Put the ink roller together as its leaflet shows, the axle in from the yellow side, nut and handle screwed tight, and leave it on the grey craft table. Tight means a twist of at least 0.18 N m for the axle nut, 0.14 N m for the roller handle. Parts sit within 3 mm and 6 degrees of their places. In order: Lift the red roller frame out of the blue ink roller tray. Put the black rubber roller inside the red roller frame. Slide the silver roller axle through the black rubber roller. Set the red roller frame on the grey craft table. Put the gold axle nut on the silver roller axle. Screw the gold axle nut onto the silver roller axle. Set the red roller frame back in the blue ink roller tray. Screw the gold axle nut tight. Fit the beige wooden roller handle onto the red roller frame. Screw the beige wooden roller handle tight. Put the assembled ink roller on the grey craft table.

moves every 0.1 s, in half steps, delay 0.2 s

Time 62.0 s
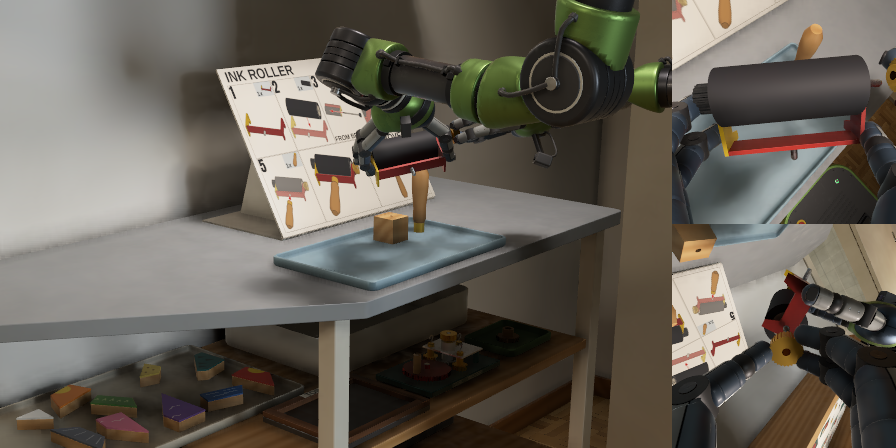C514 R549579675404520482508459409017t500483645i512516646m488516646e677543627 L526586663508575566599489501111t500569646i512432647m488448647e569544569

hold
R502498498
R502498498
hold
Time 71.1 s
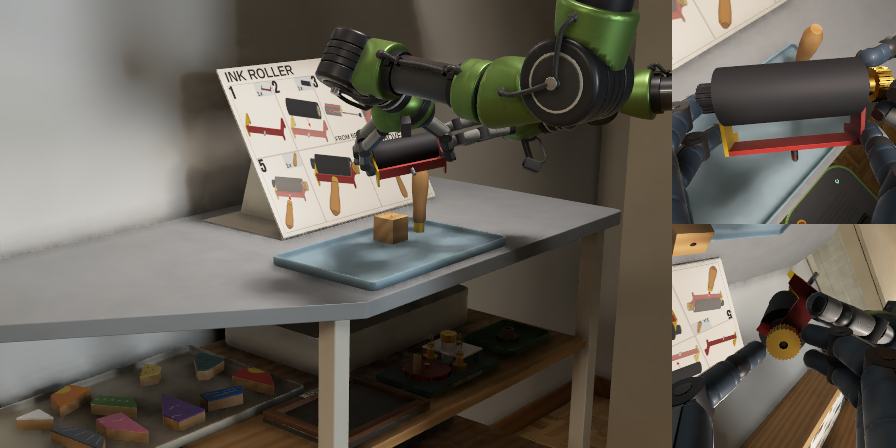C514 R545580674403519483509463408027t500478646i512521646m488522647e675544629 L526586663508575566599489501111t500569646i512433647m488449647e569544569

R504504499460508495500t500502499i500498499m500499499
R502500500431512490500t500506498i500495498m500497499
R502500498404516485500t500510496i500492497m500494497
R501498496385520482500t500512495i500490496m500492497
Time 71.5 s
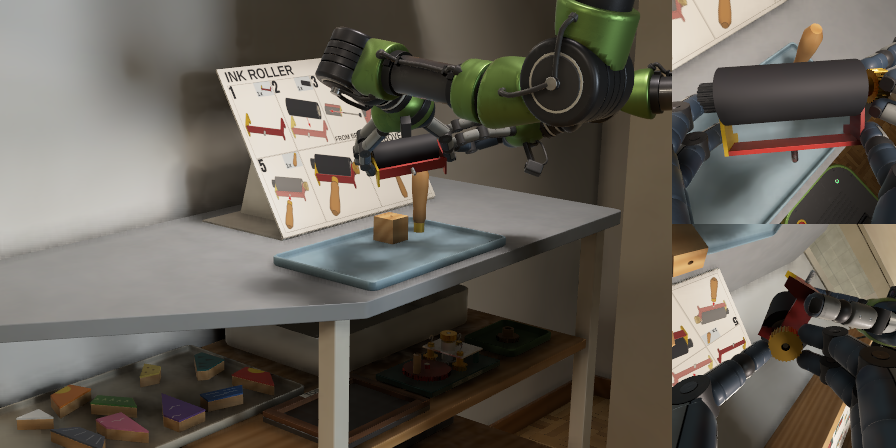C514 R545581675403518484503441419019t500482646i512519647m488517646e674544629 L526586663508575566599489501111t500569646i512434647m488449647e569544569

R501498496380520479500 Li500521503
R501498496378520479500t500511496i500489496
R501498496378520479500t500507498i500491498m500499500
R501498496378520479500
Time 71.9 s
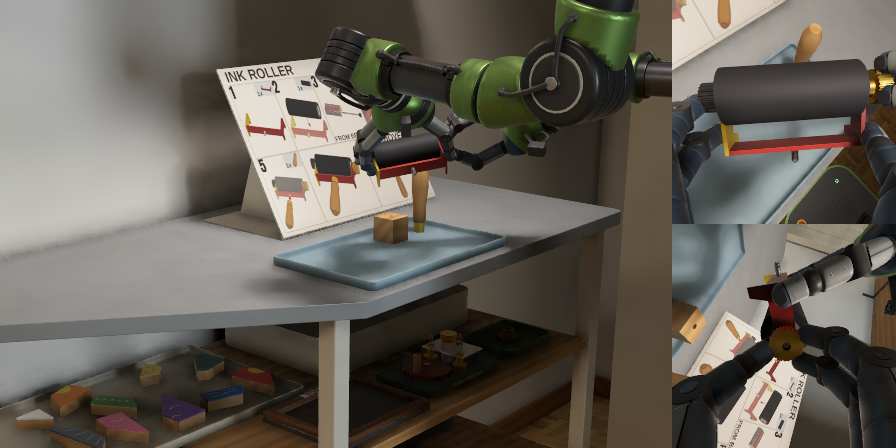C514 R545582674403517484485402488015t500484645i512519646m488513645e668545631 L526586663508575566599488501111t500569645i512434647m488449647e569544569

R501496496378520479500
R501496496378520479500
R501496496378520479500
R502496498378520479500
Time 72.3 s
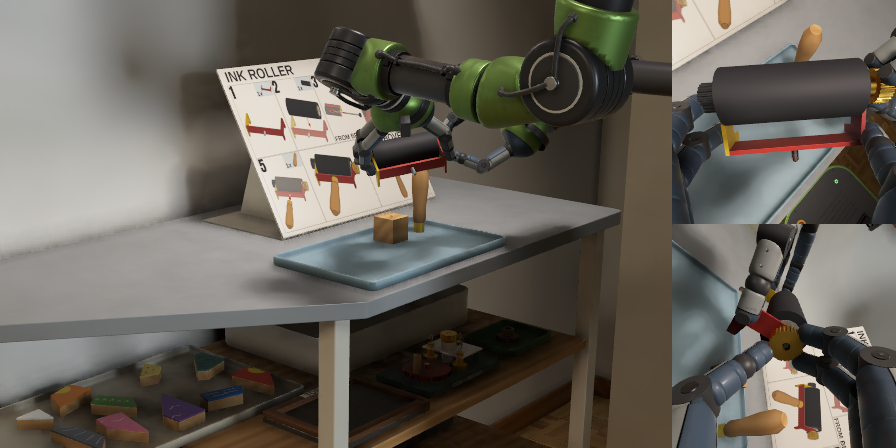C514 R545582674403518485477418553016t500483645i512519647m488513645e660546636 L526586663508575566599488501111t500569646i512434647m488449647e569544569

R502496498377520482500
R502496498377520482500
R502494498379522481500t500509497i500491497m500498500
R502494500379522481500t500508497i500492497m500499500
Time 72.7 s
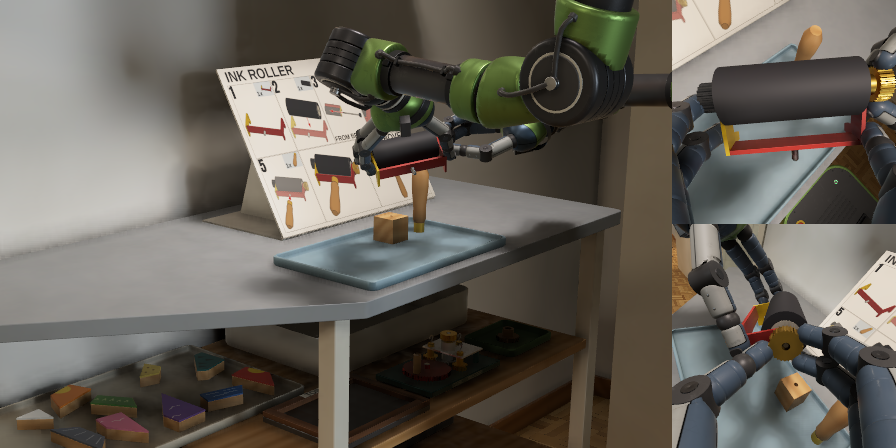C514 R545582674403518484480481596016t500483645i512519647m488513645e655546640 L526586663508575566599488501111t500569646i512434647m488449647e569544569

R500494500379522481500t500509497i500491497m500498500
R500496500379522481500t500510496i500490496m500497499
R500496502379524481500t500511495i500489496m500496498
R500496502378524479500
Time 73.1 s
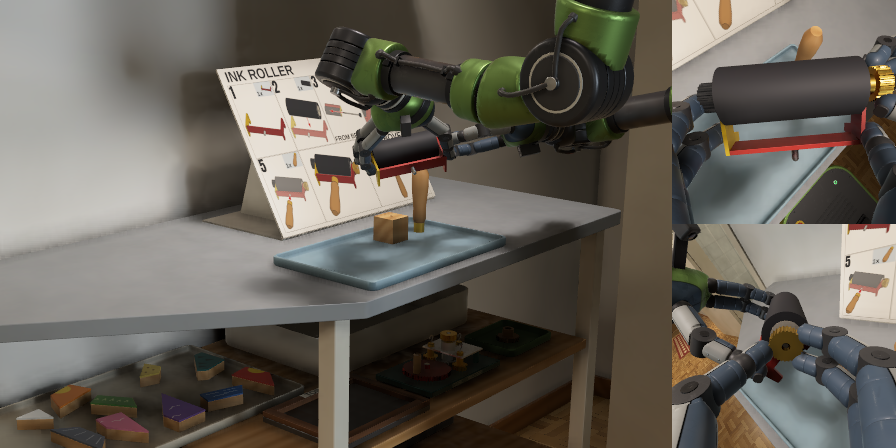C514 R545581673403518483495554584016t500483645i512519647m488513645e654546641 L526586664508575566599488502111t500569646i512434647m488449647e569544569

R500496502376524480500t500511496
R502496502376524480500
R503498504378524479500
R503498504378524479500
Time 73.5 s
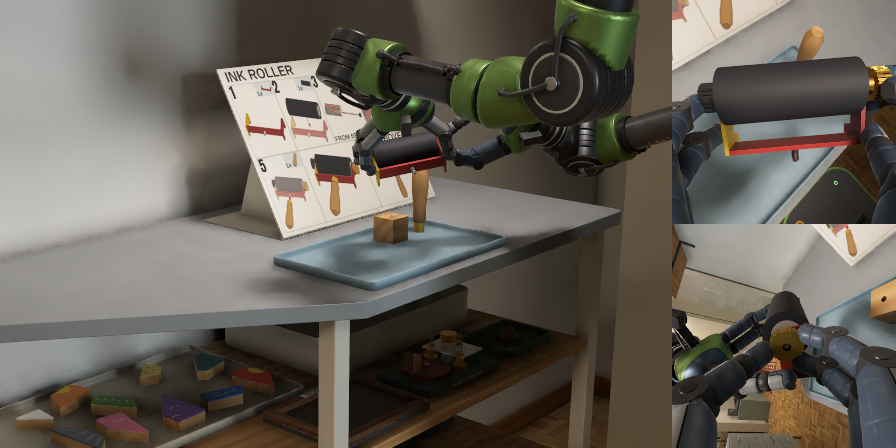C514 R545581674403518482514596524015t500484645i512519647m488513645e658546637 L526586664507575566599488502111t500569646i512434647m488449647e569544569

R502498502383524480500
R502498500406520484500t500509497i500486496
R502500500433516488500
R502500500464508492500t500506498i500487496m500496499
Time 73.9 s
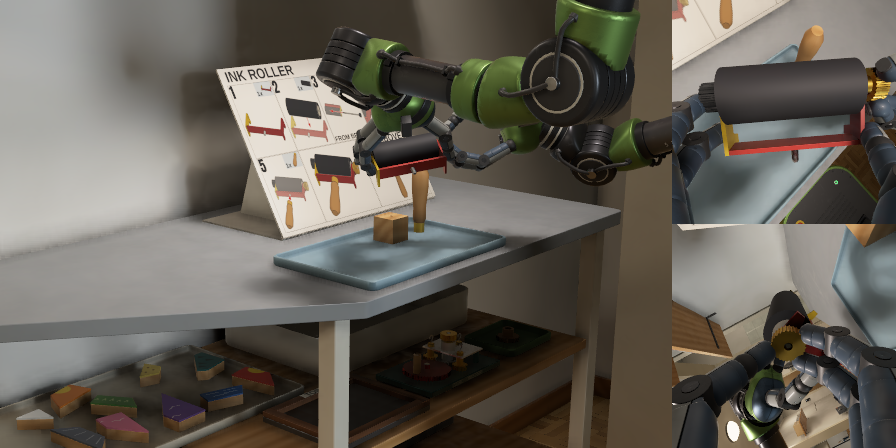C514 R545581674403517482524586454015t500485644i512520647m488514645e666546632 L526586664507575566599488502111t500569646i512434647m488449647e569544569

R502500500485504497500t500505499i500489497m500498500
Rt500506498i500488496m500497499
Rt500508497i500487495m500496498
Rt500509497i500486495m500495498
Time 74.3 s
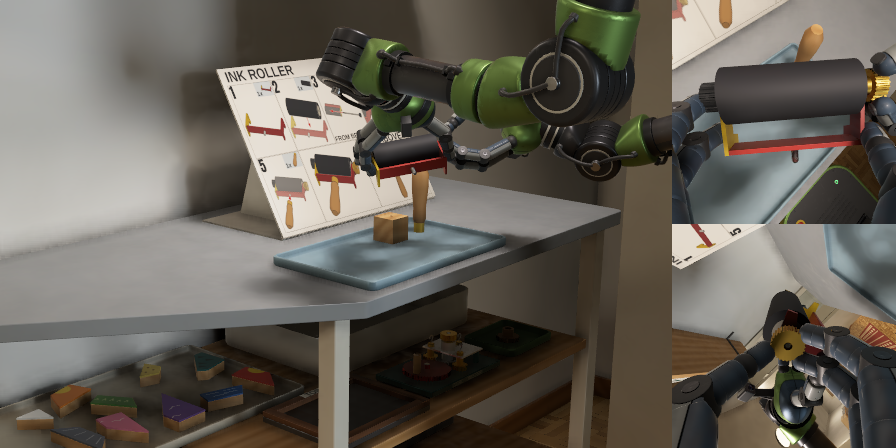C514 R545581674403518483525576440015t500484645i512520647m488514645e668545631 L526586663507575566599488502111t500569646i512434647m488449647e569544569

Rt500507498i500489497m500496499
R502498500504500501500t500502499i500497499m500499500
R502498500506500501500t500499500i500501500m500501500
R502498500508500501500t500497500i500502500m500502500
R502498500511498502500t500496500i500503500m500503500
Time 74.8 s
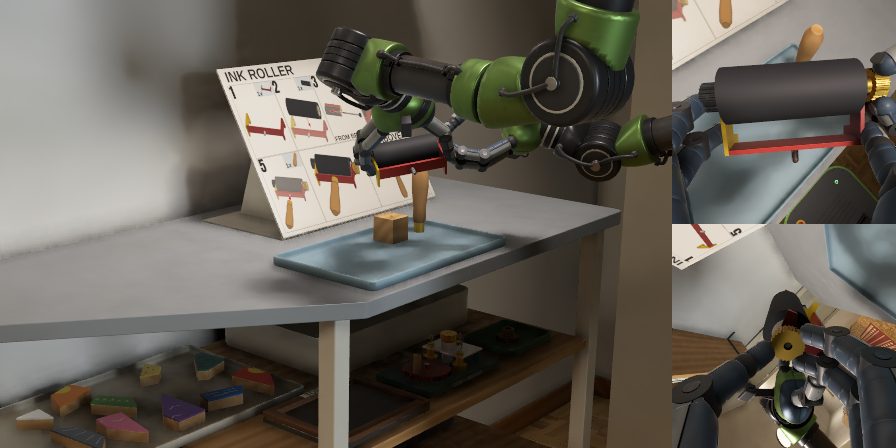C514 R545581674403517483524577441017t500484645i512522647m488514645e668545631 L526586663507575566599488502111t500569646i512434647m488449647e569544569

R508500501513498504500t500496500i500503500m500504500
R513504504519496507500
R513504504551492511500
R508502501586486517500i500499500
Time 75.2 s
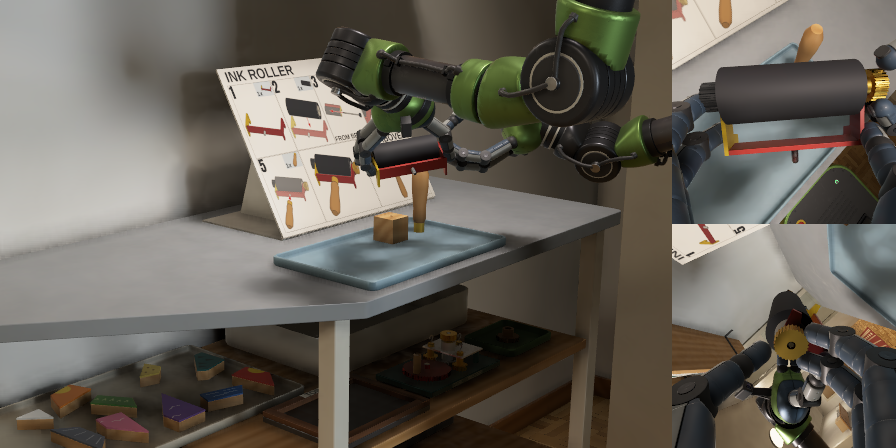C514 R545581674403517483524580445025t500480645i512525647m488518646e667546631 L526586663508575566599489502111t500569646i512434647m488449647e569544569

R504502497613480518500i500498500
R501502496622478521500
R501502496624478520500
R503500495622478521500
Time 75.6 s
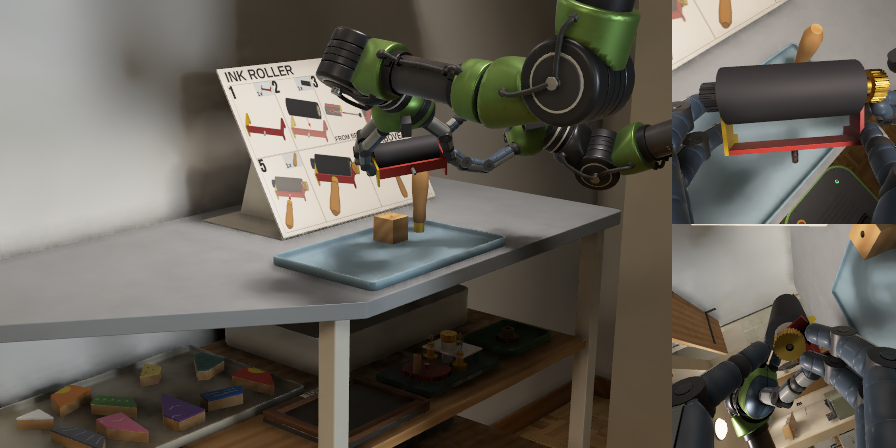C514 R546581675403517484516599504025t500479645i512524647m488520646e660546635 L526586663508575566599489501111t500569646i512434647m488449647e569544569

R504500497622478521500
R504500497624478520500 Li500519503m500523499
R502500498624478520500t500498500
R502500498623478518500i500499499m500501500
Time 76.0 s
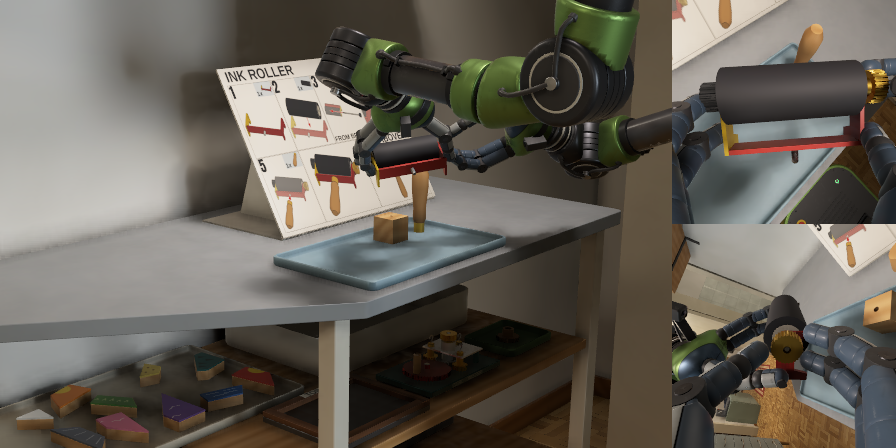C514 R547582675402516485500569572025t500479645i512523647m488520646e655546640 L526586663508575566599489501111t500569646i512434647m488449647e569544569

R502500500621478519500m500502500
R502500500621478519500m500502501
R502500500621478519500t500499500
R502500500621478519500m500501501
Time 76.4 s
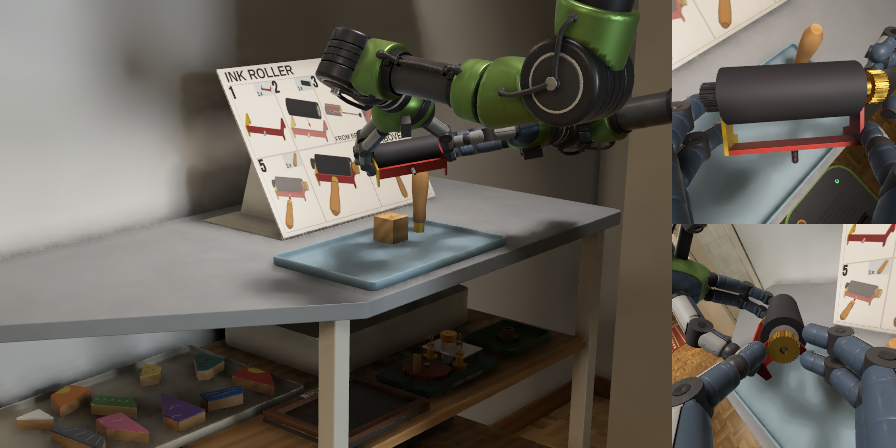C514 R547582675403516484486510598027t500477645i512522646m488521646e655546641 L526586663508575566599489501111t500569646i512434647m488449647e569544569

R502500500621480519500
R502498500621480519500
R502498500621480519500
R500498502622480521500
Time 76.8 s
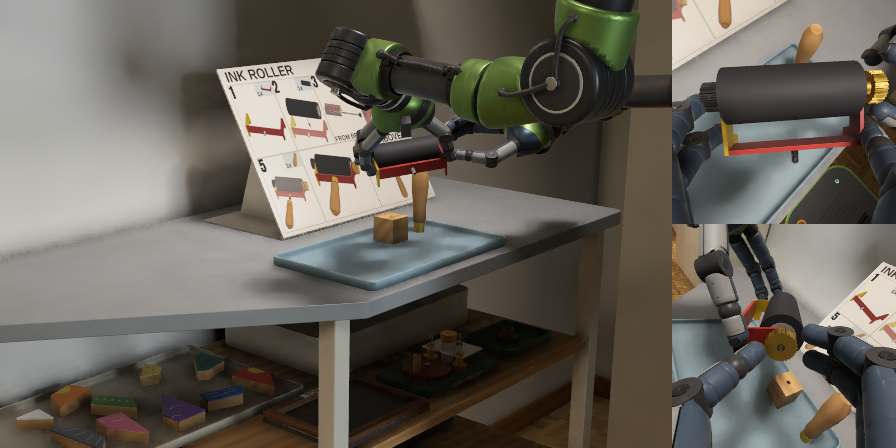C514 R547582675403516484477438575029t500477645i512522646m488522647e658546637 L526586663508575566599489501111t500569646i512434647m488449647e569544569

R502498502622480521500
R502498500622480521500
R502496500622480521500
R502496498622482521500
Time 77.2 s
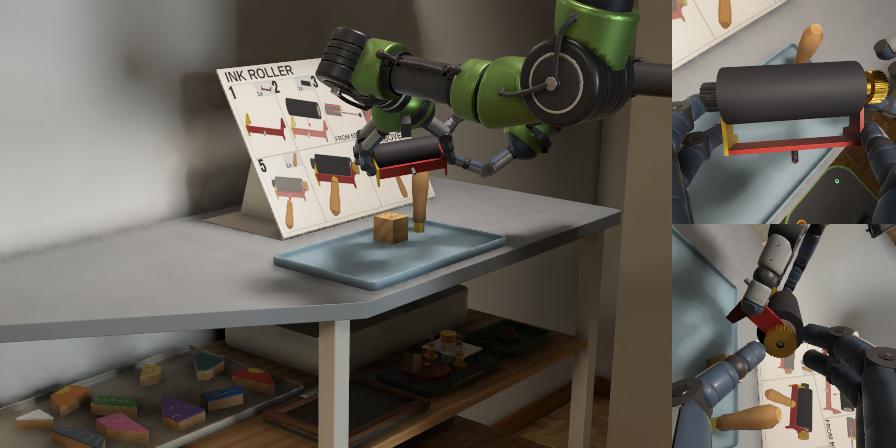C514 R547582675403516483482402509029t500477645i512522646m488522647e665546632 L526586663508575566599489501111t500569646i512434647m488449647e569544569

R502496498622482521500
R502498498618482521500
R497498496595486518500
R493500495567490512500
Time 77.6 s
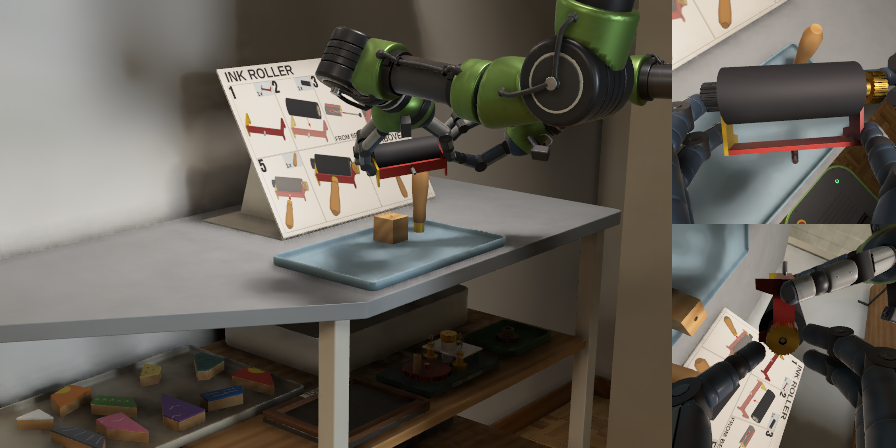C514 R546582675403517483497422438029t500477645i512522646m488522647e673544628 L526586663508575566599489501110t500569646i512434647m488449647e569544569

R493500495536496508500
R495500497515498503500
R500500500
hold
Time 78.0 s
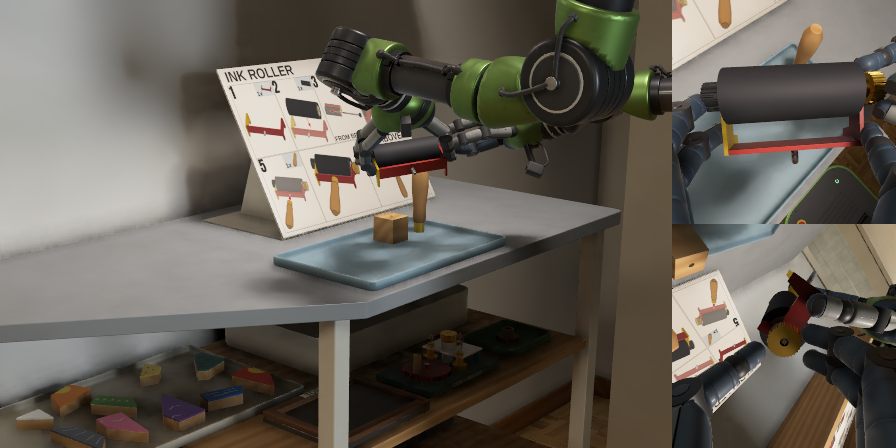C514 R545582675403517483507452413029t500477645i512522646m488522647e675544629 L526586663508575566599489501110t500569646i512434647m488449647e569544569

hold
Rt500496500i500503500m500504500
hold
Rt500497500i500503500
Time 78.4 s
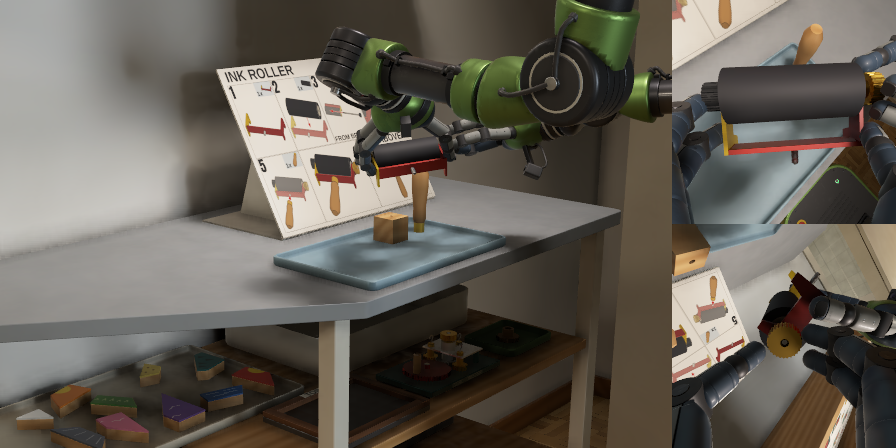C514 R545582675403516483507452413030t500476645i512523646m488523647e674544629 L526586663508575566599489501110t500569646i512434647m488449647e569544569

hold
R504498499
R518494501
R536492506 L500496498
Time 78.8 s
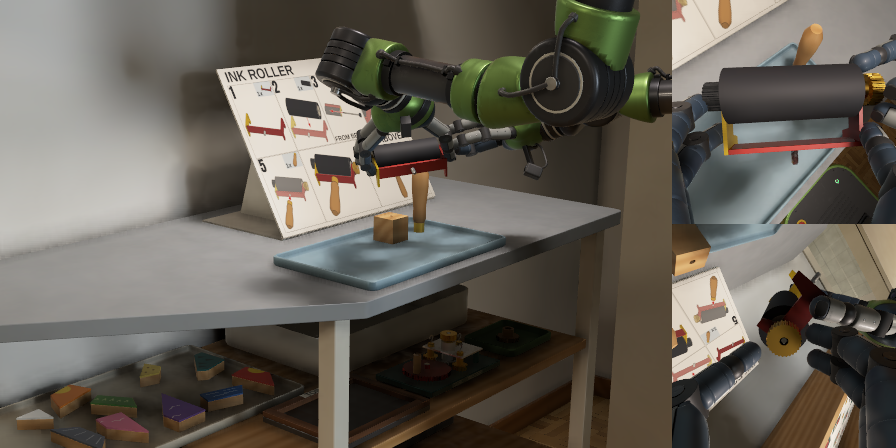C514 R545582675403516483507452413036t500473645i512525646m488526647e674544629 L526586663508575566599489501110t500569646i512435648m488449647e569544569

R553494521 L483500495
R559496536 L468504492498498500500
R557496547 L472518489492490501500t500476504i500517502
R549496548 L488530488484482501500
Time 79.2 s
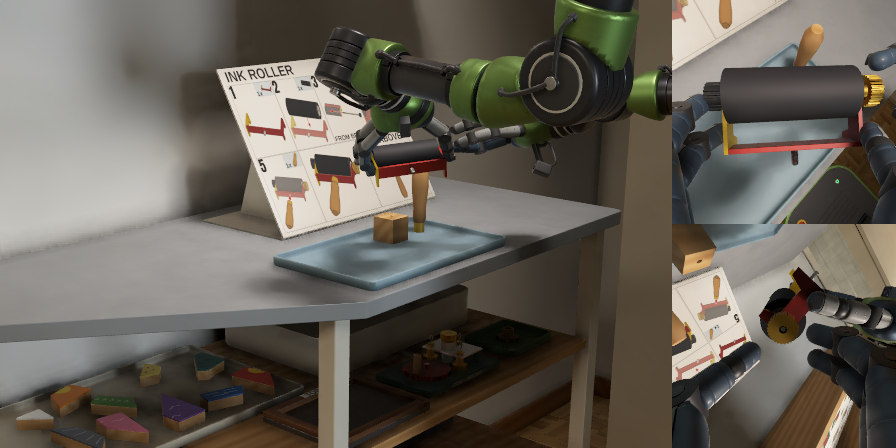C514 R551581677403517483507452413036t500473645i512526646m488526647e677543624 L525586663508575566599489501110t500569646i512435648m488450647e568544570

R540498542 L510540488478474500500
R532498531 L520542488476472500500
R519498517 L524542488474470501500
L524544488474470501500
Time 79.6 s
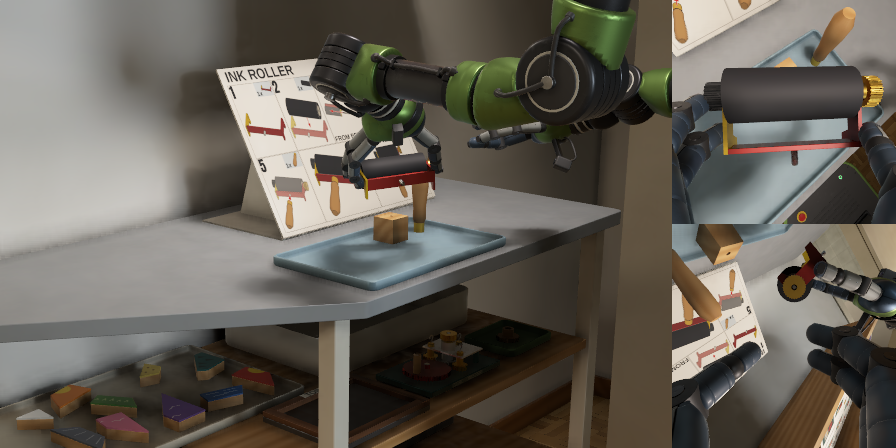C514 R560581686403516483507452413036t500473645i512526646m488526647e675543620 L522592661501581558599490514110t500569646i512435647m488449647e570545568

L523544490474470501500
R502500500 L523546490476472500500
L519550491480478500500
L515552491486484501500
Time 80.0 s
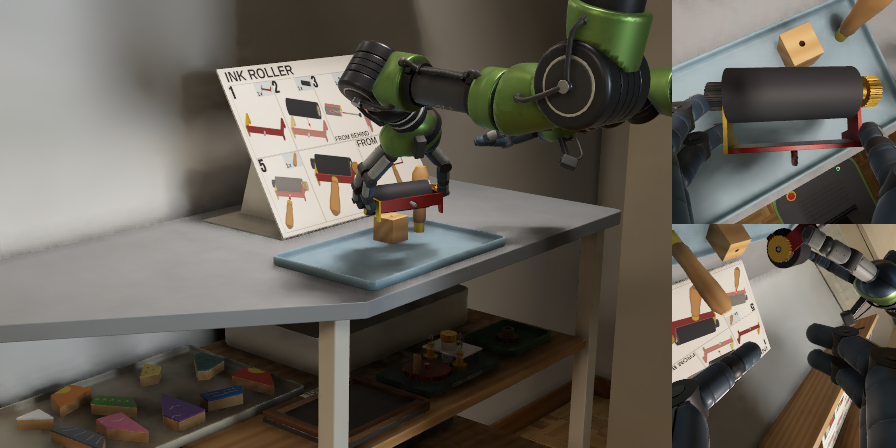C514 R561581687403516483507452413036t500473645i512526646m488526647e674543620 L527602659490591541593495535110t500569646i512435647m488450647e574545566

L507550495
L503542495496496501500
L502524498
hold
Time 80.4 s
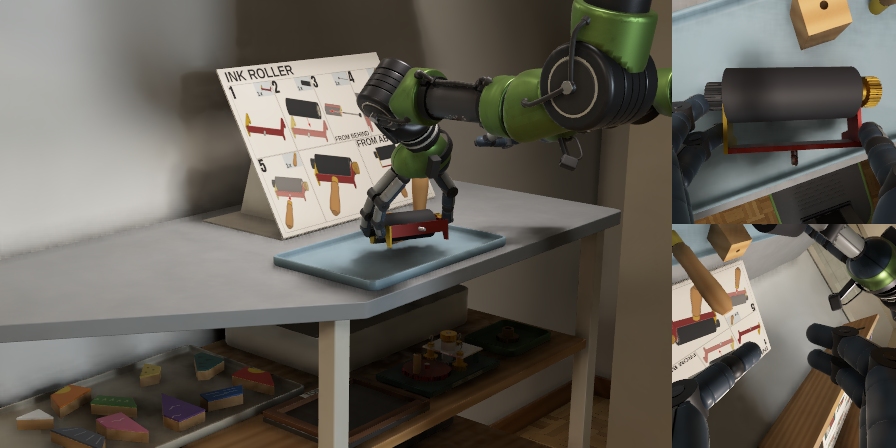C514 R561581687403516483507452413036t500473645i512526646m488526647e674543620 L528612658487593533591497542109t500569646i512435647m488450647e574545567

hold
R502498498
hold
hold
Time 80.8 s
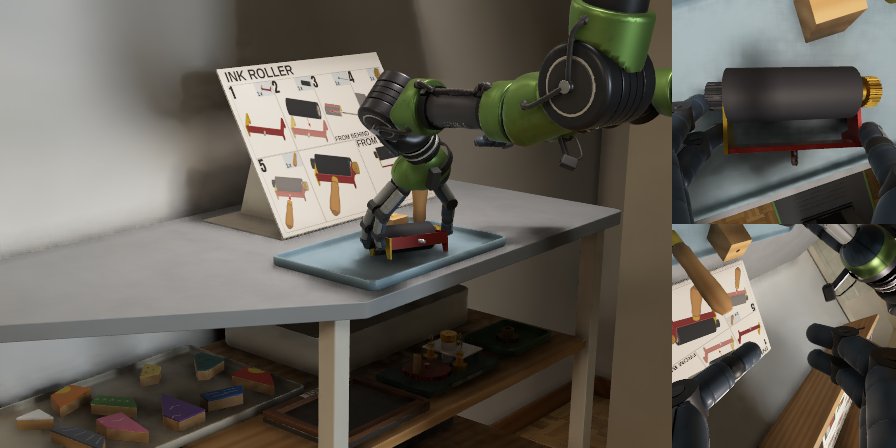C514 R561581687403516483507452413036t500473645i512526646m488526647e674543620 L528613658487593533591498542109t500569646i512435647m488450647e574545567

hold
hold
hold
hold
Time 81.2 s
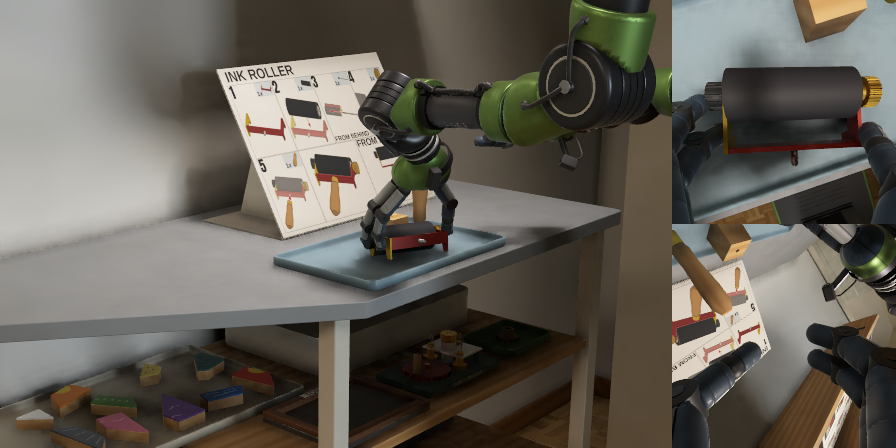C514 R561581687403516483507452413036t500473645i512526646m488526647e674543620 L528613658487593533591498542109t500569646i512435647m488450647e574545567

L502498498502500502500
L502500498506500501500
L502502498509498503500
L501502496509498504500
L501504496509498504500
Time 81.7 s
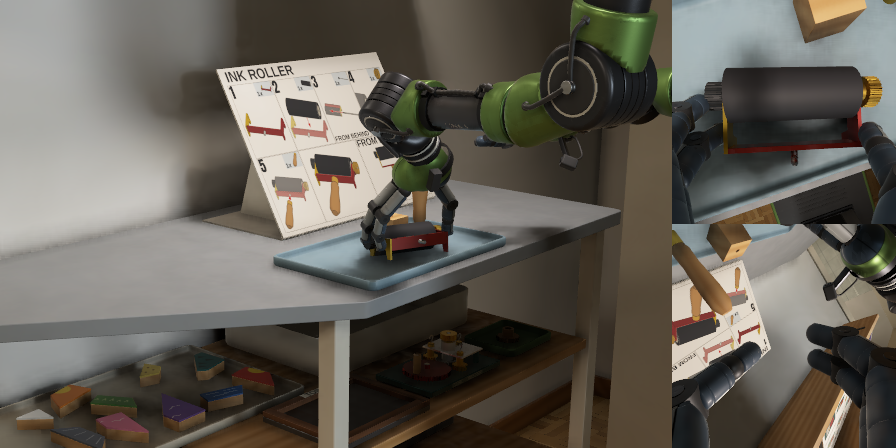C514 R561581687403516483507452413036t500473645i512526646m488526647e674543620 L528614658486593535591497542109t500569646i512435647m488450647e575545566

L501504496509498504500
L502502498509498503500
L502502498509498503500
L502502498507500503500
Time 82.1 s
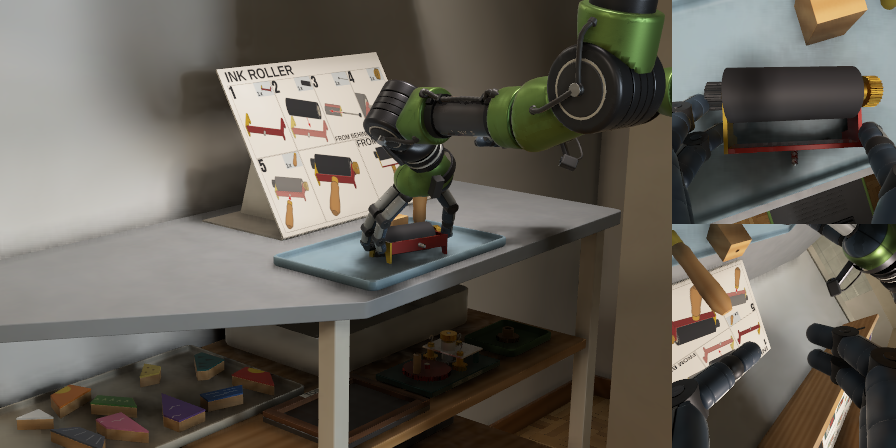C514 R561581687403516483507452413036t500473645i512526646m488526647e674543620 L528614657484590540590497543110t500569646i512435647m488450647e577546564

hold
L502496498500500500500
L502496498498500498500
hold
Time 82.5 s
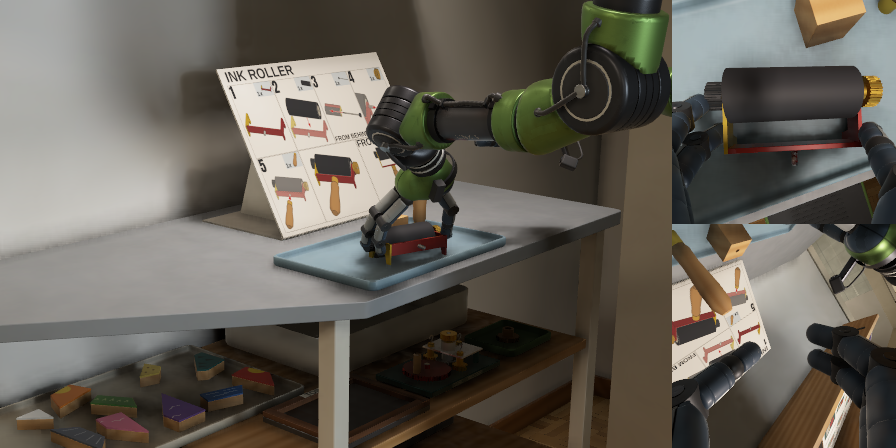C514 R561581687403516483507452413036t500473645i512526646m488526647e674543620 L528615657483589542590496544109t500569646i512435647m488450647e577546563

hold
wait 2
L500500500t500478504i500514502m500521500
L500500500498500500500t500490502i500506501m500509500
Lt500501500i500499500m500499500
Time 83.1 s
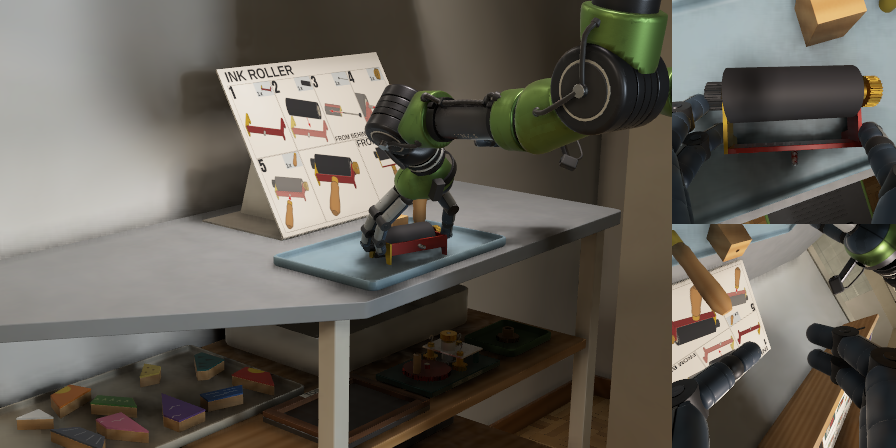C514 R561581687403516483507452413036t500473645i512526646m488526647e674543620 L528615657484589542590496543110t500569646i512435647m488449647e577546563

Lt500502500i500498500m500498500
Lt500503500i500497500m500497500
Lt500503500i500497500m500497500
Lt500503500i500495500m500486500
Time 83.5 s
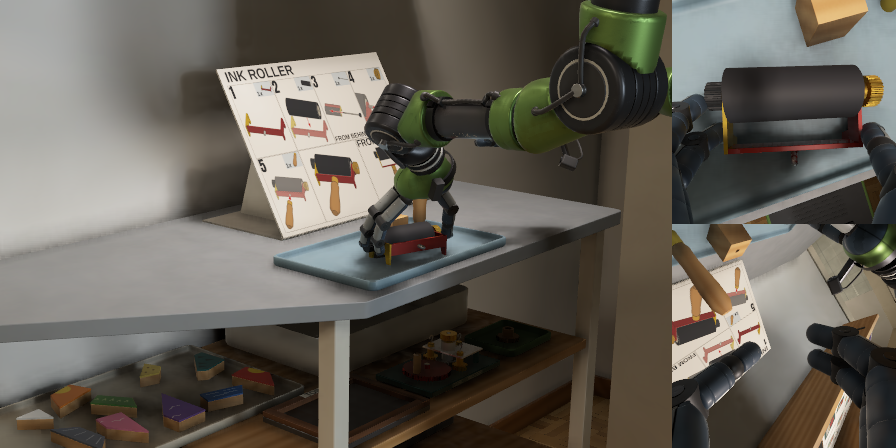C514 R561581687403516483507452413036t500473645i512526646m488526647e674543620 L528615658483590541590497543114t500572645i512433647m488447647e577546564

Li500495500m500484501
hold
Lm500491499
Lm500495499
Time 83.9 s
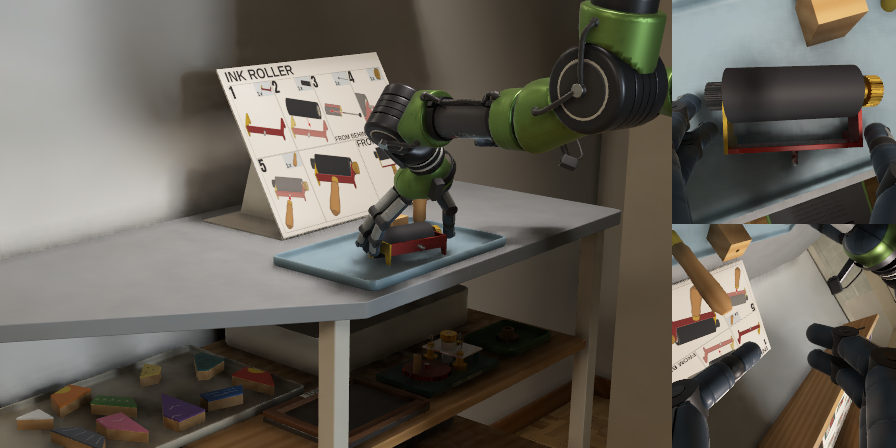C514 R561581687403516483507452413036t500473645i512526646m488526647e674543620 L528615658483590541590497544126t500575645i512426647m488431648e577546564

hold
hold
L502500500496502499500
L502500500489504496500
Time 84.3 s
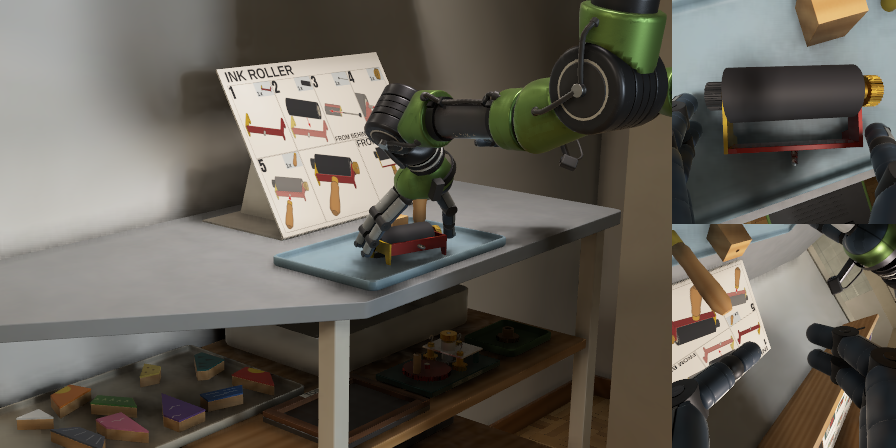C514 R561581687403516483507452413036t500473645i512526646m488526647e674543620 L528615657483590541590497543126t500575645i512426647m488426647e577546564

L500500502485504495500
L500500502483504495500
L500502502483504495500
L500500500483506495500
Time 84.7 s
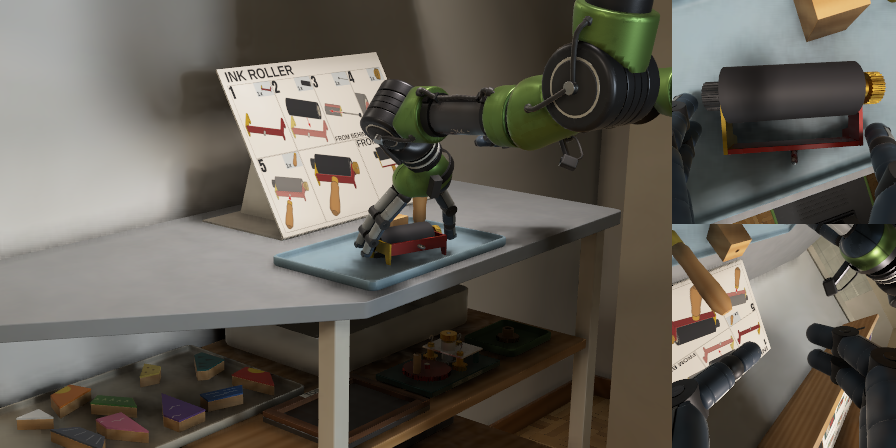C514 R561581687403516483507452413036t500473645i512526646m488526647e674543620 L528615658487593534591498542126t500575645i512426647m488426647e574545567

L502502500482504493500
L500500502482504493500
L502502502482504493500
L500500502485504495500
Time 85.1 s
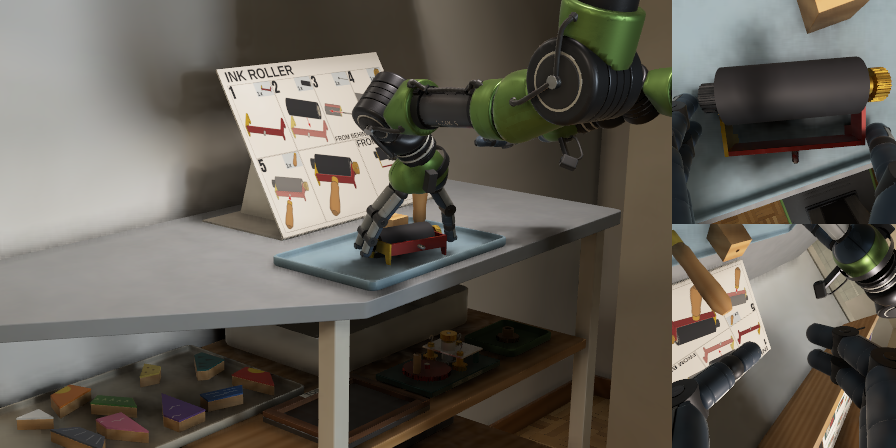C514 R561581687403516483507452413036t500473645i512526646m488526647e674543620 L528616658492597523592499539126t500575645i512426647m488426647e570544572

L500502500485504495500
L500500500483504495500
L500500500485504495500
L502500500485504495500
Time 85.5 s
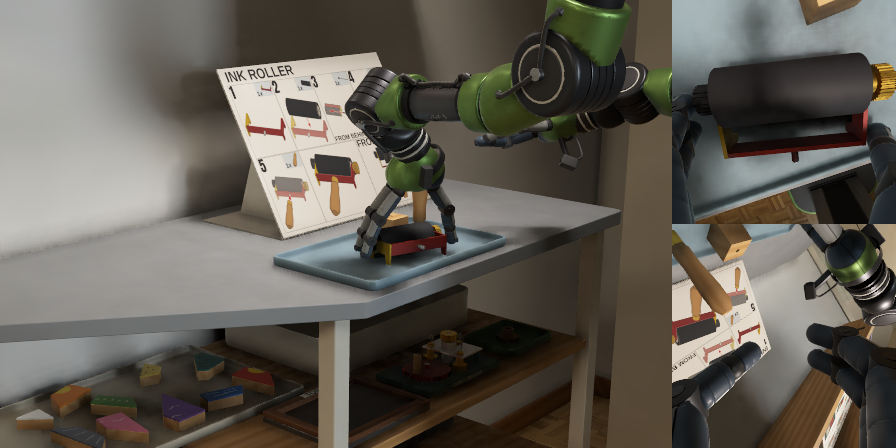C514 R561581687403516483507452413036t500473645i512526646m488526647e674543620 L528616658495599515593499537126t500575645i512426647m488426647e567542577

L502500500
hold
hold
hold
